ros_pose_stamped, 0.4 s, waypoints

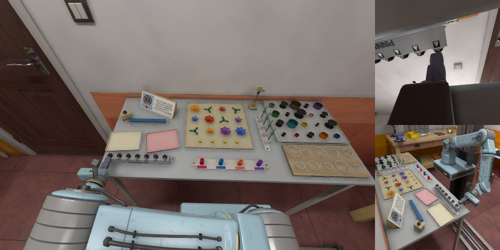R 338 530 55, 97 -1 -23, 1 100 0, 0. Base. Camera 16 186 697, 63 1 -77, 2 -100 0
pose: {position: {x: 0.3384, y: 0.5304, z: 0.0555}, orientation: {x: 0.004, y: 0.785, z: -0.002, w: 0.620}}
gripper: {position: 0.0000}
base: {forward: 0.0000, left: 0.0000, turn_left: 0.000}

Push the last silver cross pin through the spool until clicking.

pose: {position: {x: 0.3438, y: 0.5306, z: 0.0555}, orientation: {x: 0.004, y: 0.785, z: -0.003, w: 0.620}}
